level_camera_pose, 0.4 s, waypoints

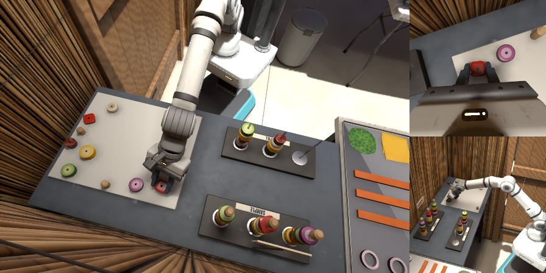R -89 633 153, -25 85 -47, -89 0 46, 36. Camera 665, 6 89 45, 100 -6 0
R478658288475585453411500546036

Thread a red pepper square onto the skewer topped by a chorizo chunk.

R486645294473585454413500550033
